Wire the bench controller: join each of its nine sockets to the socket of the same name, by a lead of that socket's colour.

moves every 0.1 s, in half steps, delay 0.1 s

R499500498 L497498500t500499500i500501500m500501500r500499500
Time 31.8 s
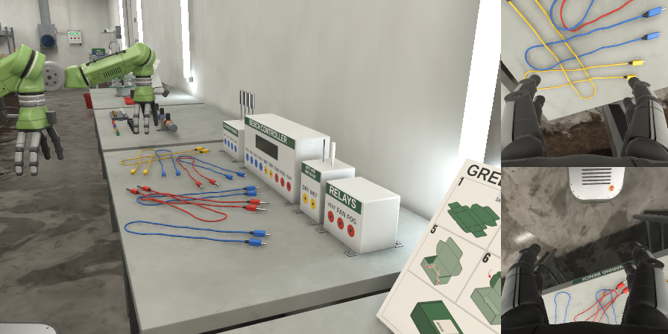C516 R363577522500600500502500600126t518426647i518574647m482574647r482426647e294542501 L405577641500600500498500400126t518574647i518426647m482426647r482574647e333530615

R512502493500510500500t500506500i500494500m500494500r500506500 L491496494500510500500t500494500i500506500m500506500r500494500
R535506487500526500500t500512500i500489500m500489500r500511500 L481494487500528500500t500488500i500512500m500512500r500488500
R551510482500552500500t500511500i500489500m500489500r500511500 L477494482500552500500t500489500i500511500m500511500r500489500
R561510482502580499500t500509499i500490499m500490499r500510499 L481496481500578500500t500491500i500511500m500511500r500489500
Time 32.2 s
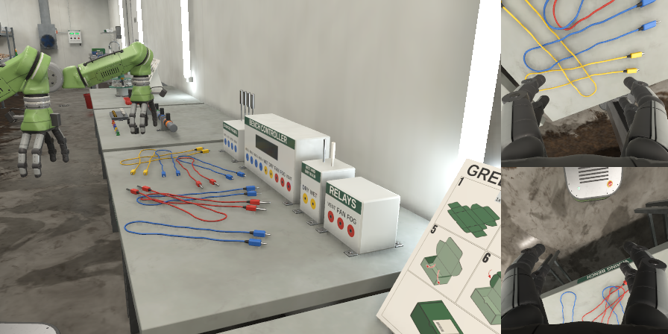C516 R368579521499600500515500599113t518435647i518565647m482565647r482435647e297543502 L402577640500600500484500401113t518564647i518436647m482436647r482564647e332530614

R565512485500594497500t500506500i500489500m500489500r500511500e556502506 L487496482500594500500t500494500i500511500m500511500r500489500
R567512483499598498500t500505500i500489500m500489500r500511500e556492506 L488498484500600500500t500495500i500511500m500511500r500489500
R561512482499584498500t500505500i500488500m500488500r500512500e552494504 L483498487500600500500t500495500i500511500m500511500r500489500e498512497
R554510483500560497500t500507500i500489500m500489500r500511500e546494501 L480498490500598500500t500493500i500511500m500511500r500489500e488500494
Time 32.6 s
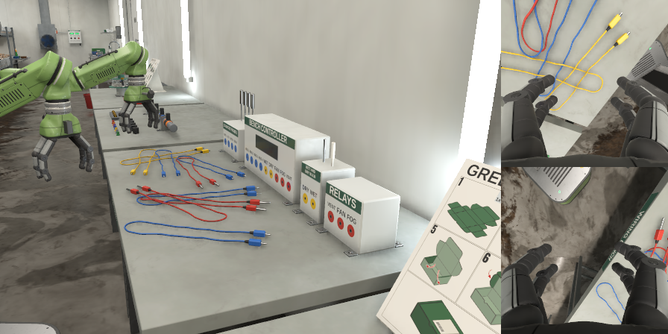C516 R382582517499600500574501568092t518444647i518552647m482552647r482448647e309543504 L400577636501600500425501434091t518556647i518449647m482449647r482551647e329534612

R537504486500536497500t500508500i500489500m500489500r500511500e530496500 L480496490500598500500t500492500i500511500m500511500r500489500e485494493
R514502492t500508500i500488500m500488500r500512500e514500499 L480498493500600500500t500492500i500511500m500511500r500489500e486496495
R500500497t500509500i500488500m500488500r500512500 L478498496501600502500t500491500i500512500m500512500r500488500e488502497
Rt500509500i500488500m500488500r500512500 L478498501501600502500t500491500i500512500m500512500r500488500e489502498
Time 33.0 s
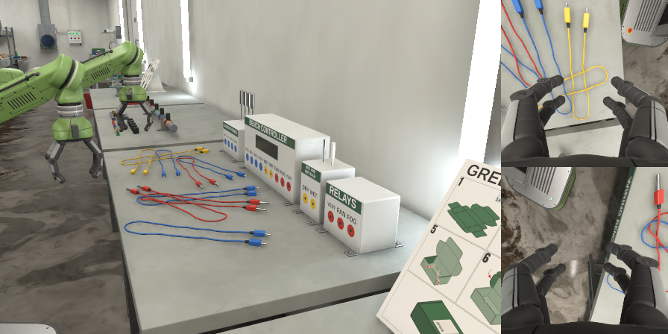C516 R389583515499600500587501550068t518454647i518538647m482538647r482462647e316542504 L396576635501600500400501500068t518546647i518462647m482462647r482538647e325534611

Rt500509500i500488500m500488500r500512500 L480498503498600501500t500492500i500512500m500512500r500488500
Rt500511500i500487500m500487500r500513500 L482498506498598501500t500489500i500513500m500513500r500487500
Rt500512500i500494500m500494500r500506500 L483500507500598500500t500488500i500506500m500506500r500494500e493508500
Rt500512500i500494500m500494500r500506500 L484498509500600500500t500487500i500506500m500506500r500494500e494502502
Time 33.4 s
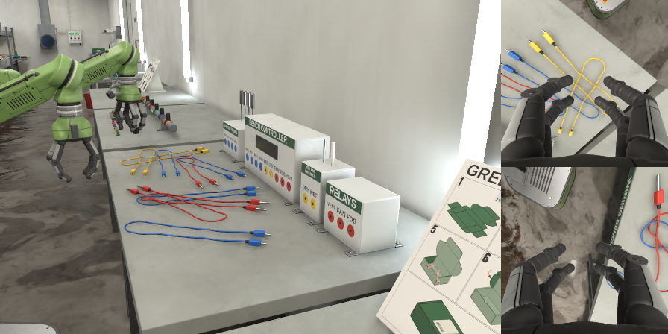C516 R388583515500600500587500550040t518467647i518523647m482523647r482477647e315543504 L392576636500600500426500567041t518534647i518477647m482477647r482523647e323536610

Rt500512500 L487496509500600500500t500490499i500502499m500502499r500498499e495498504
Rt500510497i500482494m500482494r500518494 L488496511500600500500t500490497i500518494m500518494r500482494e498498504
Rt500502500i500499500m500499500r500501500 L491498511502600499500t500497500i500502500m500502500r500498500e501500504
Rt500505499i500495498m500495498r500505498 L494498512502598499500t500495499i500507498m500507498r500493498e502500506
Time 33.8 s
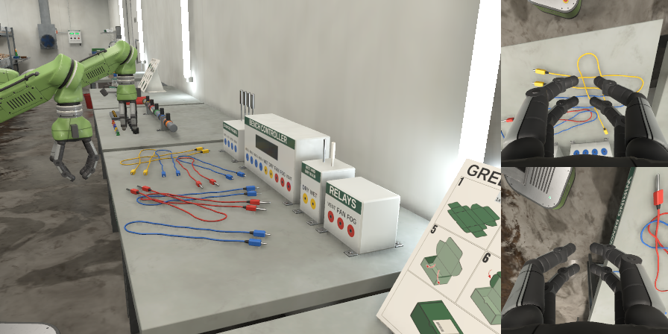C516 R388583515500600500587500550015t518481645i518512644m482512644r482488644e315543504 L390576638500600499490501599016t518520645i518487644m482487644r482513644e321536611

Rt500500501i500507502m500507502r500493502 L497498512501596502500t500483494i500519491m500519491r500481491e505498506
L500496510501592502500t500500501i500495502m500495502r500505502e508494507
Re503502500 L495496506500574500500e498494501
L487494499500548497500m500488504r500512504e492500499
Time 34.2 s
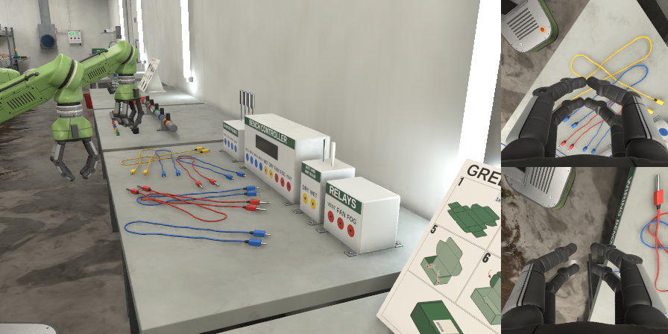C516 R389583515500600500587500550020t518481646i518517646m482517646r482483646e315543504 L389576641499600500555500584006t518514645i518491644m482490644r482510644e322536612

L485494493502526499500e490504497
L491496494e497502500
L496498498500502500500i500499500e501498502
hold
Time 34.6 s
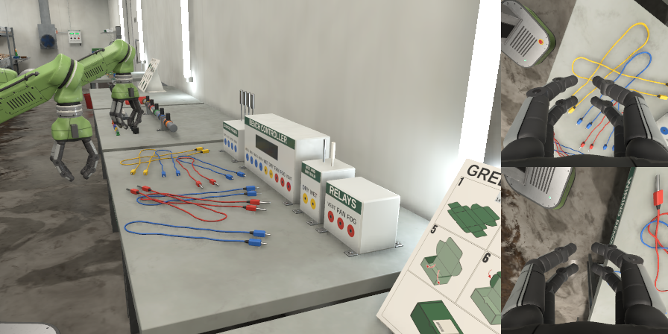C516 R388583515500600500587500550021t518481646i518518646m482518646r482482646e316543504 L388575640500600500568500573021t518519647i518482647m482481647r482519647e320536611

hold
B502500501
B507502504
B515504509
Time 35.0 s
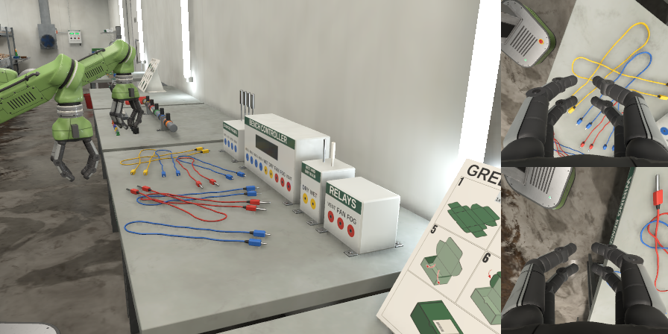C516 R389583515500600500586500550021t518481646i518518646m482518646r482482646e316543504 L388575640500600500568500573022t518519647i518481647m482481647r482519647e320536611

B523505513
B530506517
B536509520
B542511524
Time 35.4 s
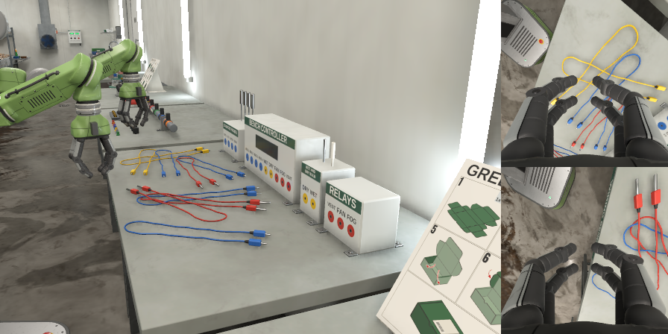C516 R400583523500600500584500554021t518481646i518518646m482518646r482482646e326543508 L394575647500600500565500576022t518519647i518481647m482481647r482519647e327536615

B546511527
B550512530
B554513531
B557514532
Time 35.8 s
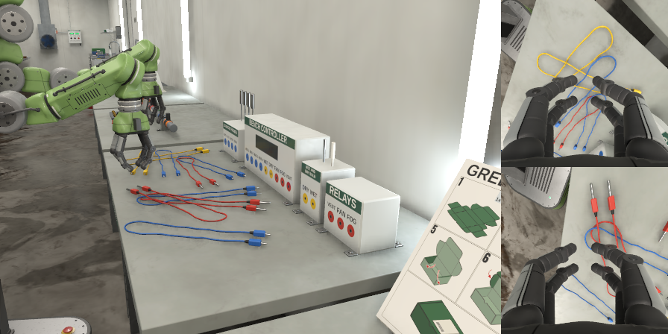C516 R423583538500600500580500561021t518481646i518518646m482518646r482482646e349543517 L406575662500600500558500581022t518519647i518481647m482481647r482519647e341536624

B558515533
B558515534
B557514534
B556514533
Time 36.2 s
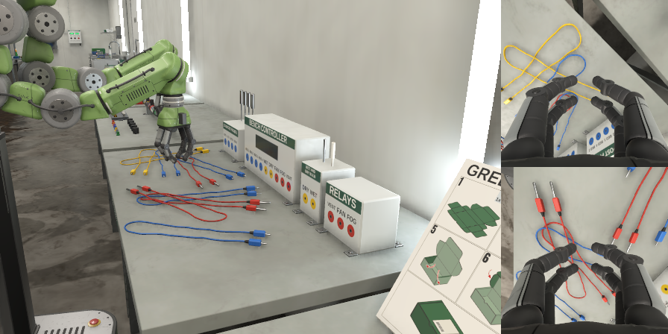C516 R448583560500600500573500568021t518481646i518518646m482518646r482482646e376543531 L420575682500600500550500587022t518519647i518481647m482481647r482519647e358536637

B553514531
B550512528
B546511526
B541510524
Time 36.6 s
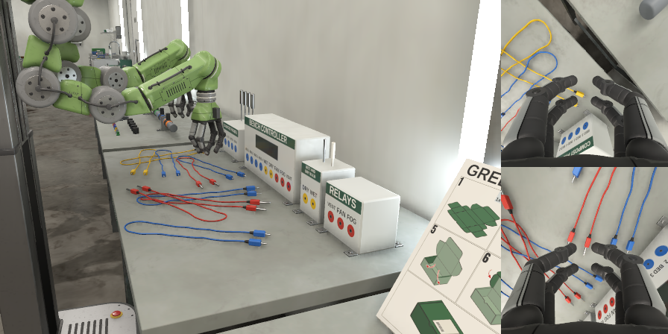C516 R469583582500600500567500574021t518481646i518518646m482518646r482482646e400543547 L429575700500600500542500591022t518519647i518481647m482481647r482519647e372536650

B535508520
B528506516
B521505512
B514504508
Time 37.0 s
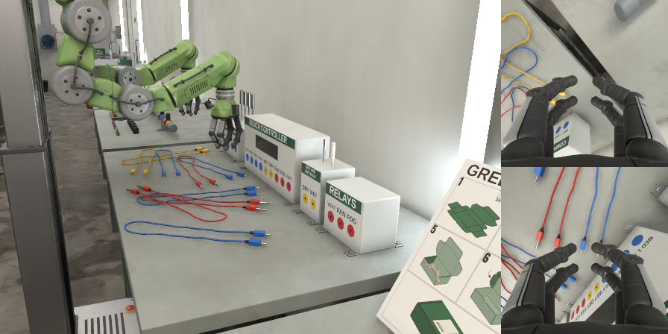C516 R481583596500600500562500578021t518481646i518518646m482518646r482482646e415543558 L435575713500600500537500593022t518519647i518481647m482481647r482519647e381536660

B506502504
hold
hold
hold
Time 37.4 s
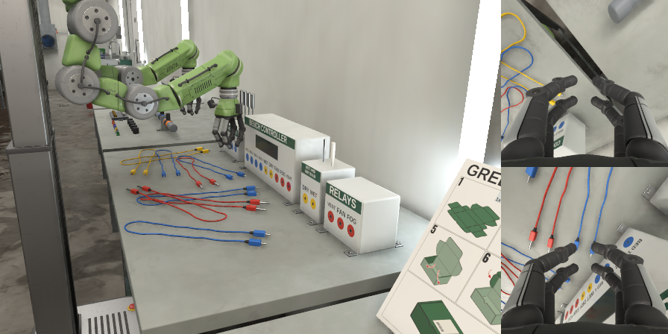C516 R482583599500600500562500579021t518481646i518518646m482518646r482482646e418543561 L435575715500600500536500593022t518519647i518481647m482481647r482519647e382536662

hold
hold
hold
hold
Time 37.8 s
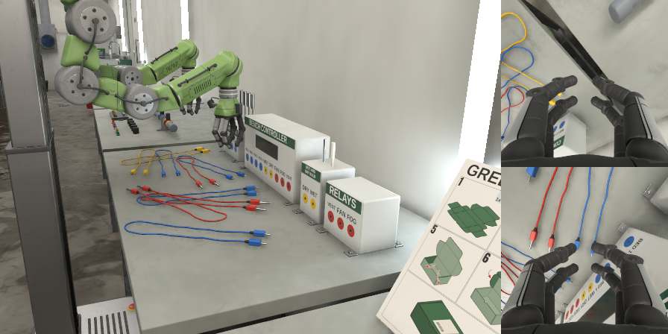C516 R482583599500600500562500579021t518481646i518518646m482518646r482482646e419543561 L435575715500600500536500593022t518519647i518481647m482481647r482519647e383536662

hold
hold
hold
hold
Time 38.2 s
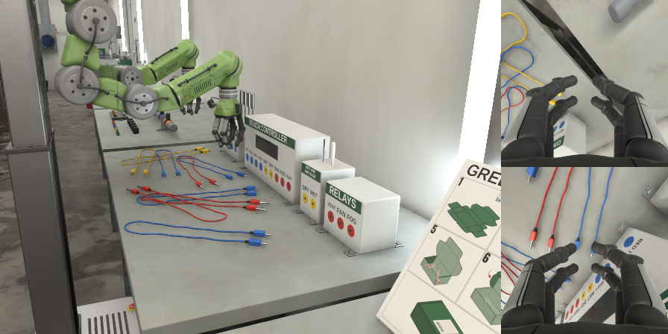C516 R482583599500600500562500579021t518481646i518518646m482518646r482482646e419543561 L435575714500600500536500593022t518519647i518481647m482481647r482519647e383536662

hold
R501520502
R504540505
R504554509500498500500
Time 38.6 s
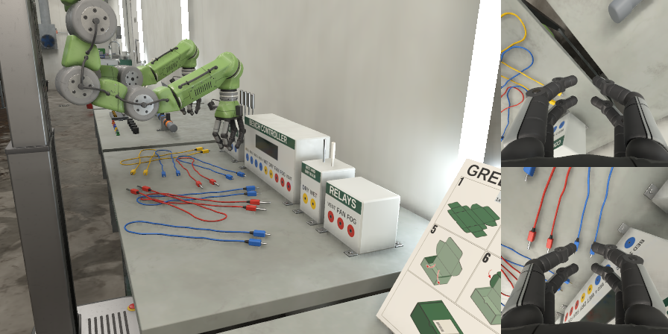C516 R483586599500600500562500579021t518481646i518518646m482518646r482482646e419544561 L435575715500600500536500593022t518519647i518481647m482481647r482519647e383536662

R504556509502496499500
R503550508502496499500
R501536504
R501518502
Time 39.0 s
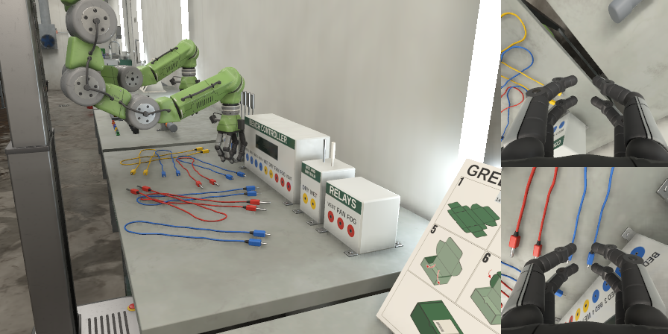C516 R484597601500600500560500580021t518481646i518518646m482518646r482482646e419550562 L435575715500600500536500593022t518519647i518481647m482481647r482519647e383536662

R499506498
R499500498
hold
hold
hold
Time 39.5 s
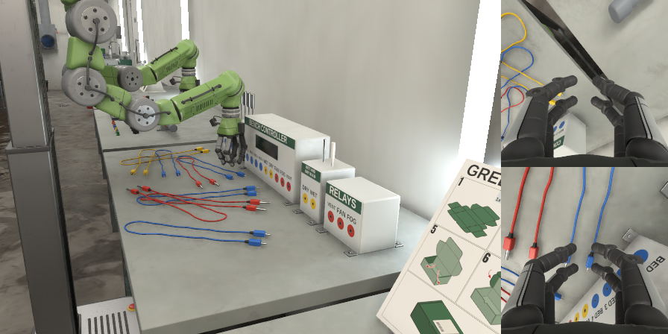C516 R484599602500600500560500580021t518481646i518518646m482518646r482482646e419552562 L435575715500600500536500593022t518519647i518481647m482481647r482519647e383536662

hold
R498498497
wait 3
R510520500500486500500
R521542502500474500500
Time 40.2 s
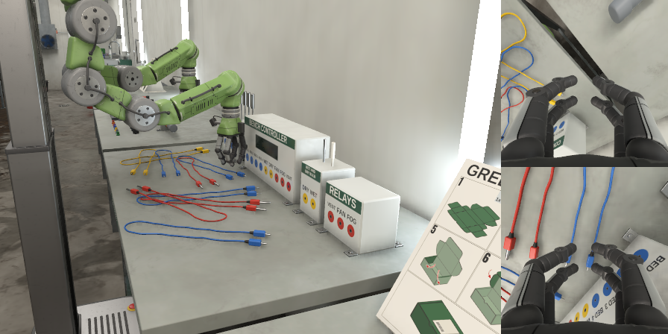C516 R484598601500600500560500580021t518481646i518518646m482518646r482482646e419552562 L435575715500600500536500593022t518519647i518481647m482481647r482519647e383536662

R516548501500480500500
R504540499
R499522498
R499506498
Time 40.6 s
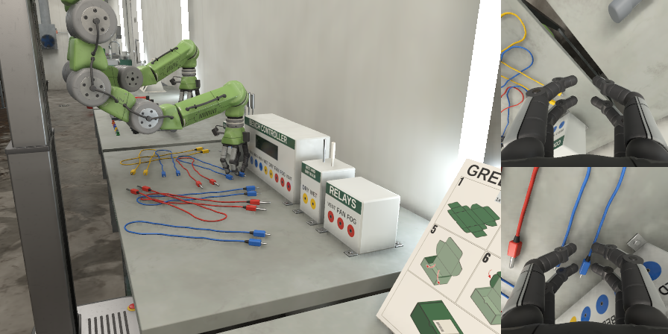C516 R487608602500600500549500587021t518481646i518518646m482518646r482482646e421554563 L435575715500600500536500593022t518519647i518481647m482481647r482519647e383536662

Ri500502501
R498504497
hold
Ri500503502
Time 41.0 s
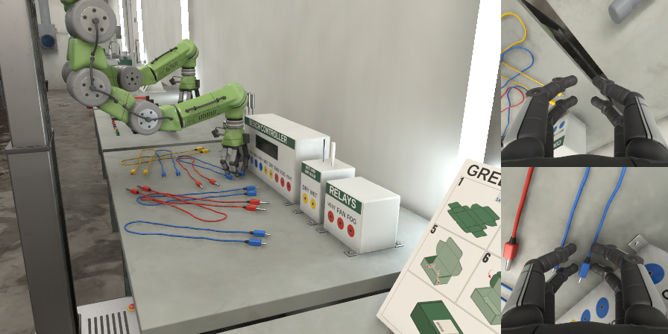C516 R487608602500600500549500587020t518481646i518517646m482518646r482482646e421554563 L435575715500600500536500593022t518519647i518481647m482481647r482519647e383536662

Rt500502500i500501501m500498500r500502500
R496500498t500504500i500498501m500496500r500504500
R496496498t500504500i500497501m500496500r500504500
R496496498t500504500m500496500r500504500
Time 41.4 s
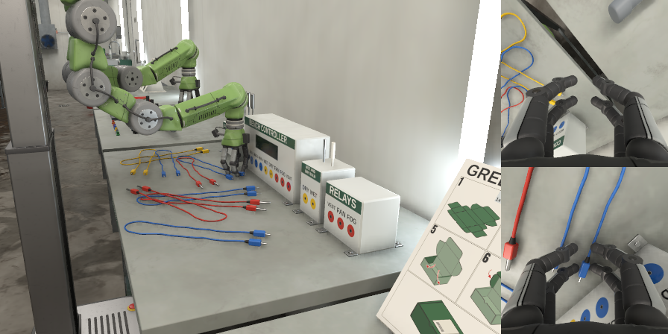C516 R487608602500600500549500587016t518484646i518517646m482516646r482484646e421554563 L435575715500600500536500593022t518519647i518481647m482481647r482519647e383536662

Rt500504500i500496500m500496500r500504500
Rt500504500i500495500m500495500r500505500
Rt500504500i500495500m500501500r500499500
Rt500504500i500495500
